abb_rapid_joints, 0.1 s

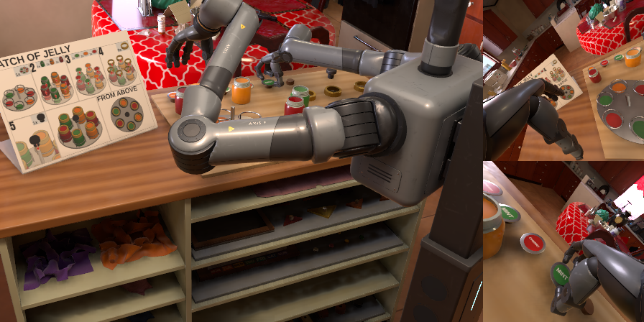R joints 54 39 -44 55 43 -54 32, 779 -318 27, 0 -2 -100, 99 -13 0, 30, tips 18 14 109, 27 78 110, 6 44 75, -13 40 66. L joints 55 62 -30 121 59 -97 56, 578 184 287, 0 0 -100, -100 0 0, 96, tips 17 13 122, 29 -106 123, 6 -107 125, -18 -107 121. Torso joints 654. Base. Camera -437 1033 870, 59 -60 -54, -69 -72 4
T_ROB_R: MoveAbsJ [54.2,38.9,-44.4,55.1,42.8,-54.5,32.3], vmax, fine, tool0;
T_ROB_R: g_MoveTo 30.1;
T_ROB_R: Set_thumb [17.7,14.2,108.7];
T_ROB_R: Set_index [26.8,77.9,109.6];
T_ROB_R: Set_middle [5.6,43.7,74.6];
T_ROB_R: Set_ring [-13.1,40.0,66.3];
T_ROB_L: MoveAbsJ [54.9,61.9,-29.6,121.0,59.1,-96.6,56.1], vmax, fine, tool0;
T_ROB_L: g_MoveTo 96.0;
T_ROB_L: Set_thumb [16.9,12.6,122.0];
T_ROB_L: Set_index [29.1,-106.0,123.5];
T_ROB_L: Set_middle [5.6,-106.9,124.6];
T_ROB_L: Set_ring [-18.0,-107.0,121.0];
Set_torso [654.4];
Set_base [0.0,0.0,0.0];

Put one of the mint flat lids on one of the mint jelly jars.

T_ROB_R: MoveAbsJ [54.3,38.9,-44.4,54.9,42.8,-54.4,32.3], vmax, fine, tool0;
T_ROB_R: g_MoveTo 24.1;
T_ROB_R: Set_thumb [17.7,19.2,107.7];
T_ROB_R: Set_index [26.9,74.4,109.3];
T_ROB_R: Set_middle [5.6,43.9,74.2];
T_ROB_R: Set_ring [-13.3,40.0,66.4];
